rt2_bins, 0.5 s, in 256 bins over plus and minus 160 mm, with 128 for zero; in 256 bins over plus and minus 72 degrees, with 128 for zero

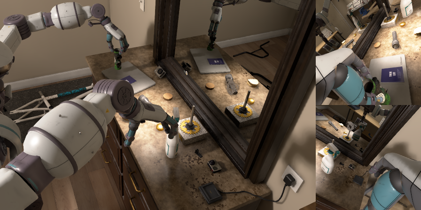R 578 -383 1324, 0 0 -100, 100 0 0, 119, tips 21 -14 152, 30 130 154, 6 130 155. L 737 547 1080, 2 -1 -100, -75 67 -2, 35, tips 21 -28 153, 30 -82 155, 5 -83 154. Base. Camera 314 -1003 2052, 32 68 -66, 92 -38 5

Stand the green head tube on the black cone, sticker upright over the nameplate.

0 128 128 128 128 128 128 0 128 128 128 128 128 128 128 128 128 149 61 161 128 128 149 212 128 128 128 128 128 128 128 128 128 128 128 128
